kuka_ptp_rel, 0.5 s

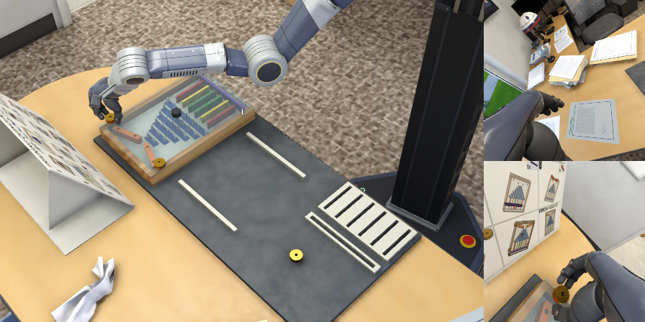R joints 40 49 2 48 -30 -72 52, 479 -656 71, -1 1 -100, 0 -100 -1, 29, tips 14 25 124, 24 69 125, 6 69 125, -9 42 57, -22 42 52. L joints 74 82 -32 115 83 -115 29, 371 334 413, 0 0 -100, -100 0 0, 96, tips 15 12 123, 21 -106 124, 4 -106 125, -13 -107 122, -28 -104 102. Torso joints 555. Base. Camera 1179 297 1189, -52 -40 -76, -58 82 -4

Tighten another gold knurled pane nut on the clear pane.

R: PTP_REL {A1 16.39, A2 -1.68, A3 -9.35, A4 3.17, A5 46.00, A6 7.50, A7 -68.73}
R: GRIP(27.3)
R: SET_thumb({thumb_x 0.2, thumb_y 5.3, thumb_z 0.0})
R: SET_index({index_x 0.0, index_y -4.1, index_z 0.0})
R: SET_middle({middle_x 0.0, middle_y -2.7, middle_z 0.0})
R: SET_ring({ring_x -0.4, ring_y -0.7, ring_z 5.4})
R: SET_little({little_x 0.3, little_y -2.9, little_z 6.3})
L: PTP_REL {A1 -0.08, A2 0.02, A3 -0.09, A4 -0.11, A5 -0.10, A6 0.04, A7 -0.04}
